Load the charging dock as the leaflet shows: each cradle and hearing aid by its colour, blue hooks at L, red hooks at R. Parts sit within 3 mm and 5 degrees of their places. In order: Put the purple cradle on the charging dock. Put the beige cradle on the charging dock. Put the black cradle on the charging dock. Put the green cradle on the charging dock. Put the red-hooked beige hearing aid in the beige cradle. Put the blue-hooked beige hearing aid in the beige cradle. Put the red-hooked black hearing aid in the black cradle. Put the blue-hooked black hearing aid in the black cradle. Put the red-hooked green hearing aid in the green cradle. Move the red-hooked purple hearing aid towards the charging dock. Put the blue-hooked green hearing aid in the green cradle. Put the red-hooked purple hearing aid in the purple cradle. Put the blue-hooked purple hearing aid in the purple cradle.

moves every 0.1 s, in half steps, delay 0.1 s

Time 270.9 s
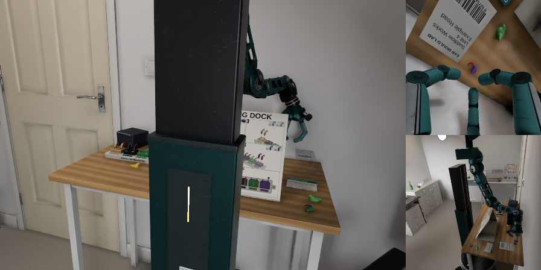C515 R595583540487599493402488514030t500467642i516509637m484509637e540518499

R468532509496484499500
R451548514494478497500
R445558515494476497500
R456566511496482497500
R475570506
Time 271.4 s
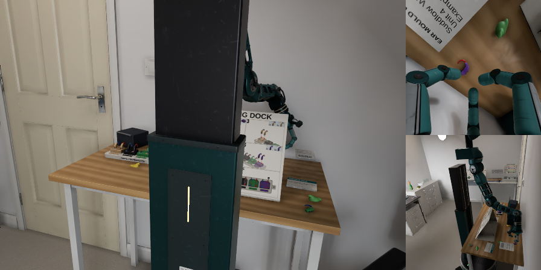C515 R586592543490599488401490500030t500467642i516509637m484509637e535520499

R491560505
R498546502
R502530500
R500520500
R500510500
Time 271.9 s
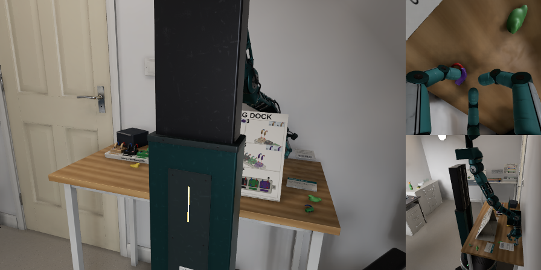C515 R583607543490599487401490496030t500467642i516509637m484509637e537518503

R498508500
R498506500500502500500
R496502497500506500500
R490500496498512498500
R485500493498518498500
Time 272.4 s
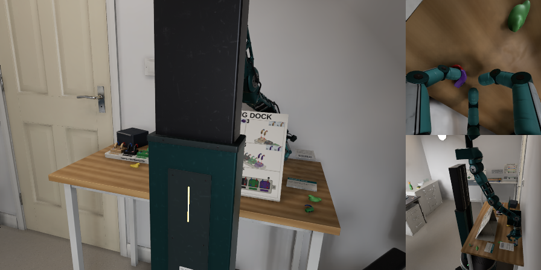C515 R582609543490599487400490500030t500467642i516509637m484509637e537517504

R481502491496522497500
R480502489496526497500
R480500489497530495500
R478500486497530495500
R480502487497530495500
